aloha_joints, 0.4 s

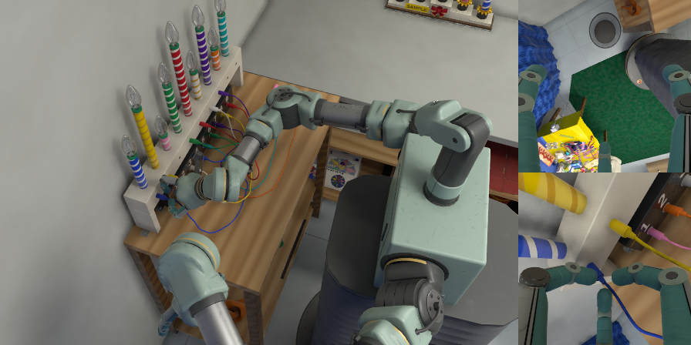R joints 79 13 -88 93 64 -108 -57, 655 -29 144, 75 -11 -66, -65 10 -75, 20, tips 0 -18 133, 15 9 132, -15 9 132. L joints 138 58 -111 107 -107 128 -88, 401 333 362, 0 0 -100, 0 -100 0, 142, tips 0 82 147, 71 -41 147, -71 -41 147. Torso joints 327. Base. Camera 192 618 1303, 18 -55 -82, -96 -27 -3
[2.402, 1.011, -1.944, 1.864, -1.862, 2.229, -1.540, 1.00, 0.000, 0.082, 0.147, 0.071, -0.041, 0.147, -0.071, -0.041, 0.147, 1.375, 0.232, -1.532, 1.624, 1.122, -1.876, -0.996, 0.14, 0.000, -0.018, 0.133, 0.015, 0.009, 0.132, -0.015, 0.009, 0.132, 0.327, 0.000, 0.000, 0.000]

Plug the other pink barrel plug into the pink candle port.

[2.401, 1.010, -1.944, 1.864, -1.862, 2.228, -1.540, 1.00, 0.000, 0.082, 0.147, 0.071, -0.041, 0.147, -0.071, -0.041, 0.147, 1.429, 0.387, -1.541, 1.798, 1.531, -2.307, -0.463, 0.14, 0.000, -0.017, 0.133, 0.016, 0.009, 0.132, -0.016, 0.009, 0.132, 0.327, 0.000, 0.000, 0.000]
